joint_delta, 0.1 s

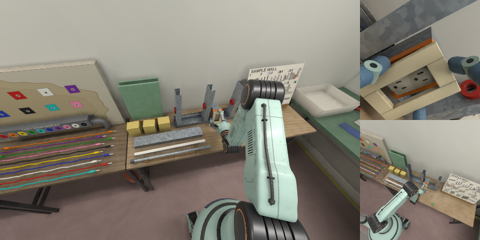R joints 23 60 122 -16 -89 58, 556 -180 104, 98 -13 -14, -4 -85 52, 76, tips 0 -47 147, 39 22 147, -41 23 147. Torso joints 311. Base. Head -12 50. Camera 45 194 759, 63 -13 -77, -21 -98 0

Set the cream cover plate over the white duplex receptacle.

R499502494502500496485t500509499i494496499m509493499
